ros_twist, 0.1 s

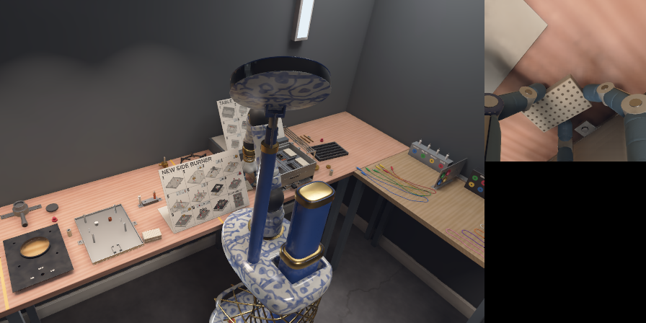R 395 -124 18, -1 0 -100, 24 -97 0, 47, tips 0 -33 146, 26 16 146, -27 15 146. Base. Camera -814 814 1202, 66 -49 -57, -55 -83 8

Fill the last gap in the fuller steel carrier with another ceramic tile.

twist: {linear: {x: -0.014, y: -0.017, z: 0.119}, angular: {x: 0.00, y: 0.00, z: 0.00}}
gripper: {position: 0.033}
thumb: {thumb_x: 0.000, thumb_y: 0.000, thumb_z: 0.000}
index: {index_x: 0.000, index_y: 0.000, index_z: 0.000}
middle: {middle_x: 0.000, middle_y: 0.000, middle_z: 0.000}
cmd_vel: {linear: {x: 0.000, y: 0.000}, angular: {z: 0.00}}
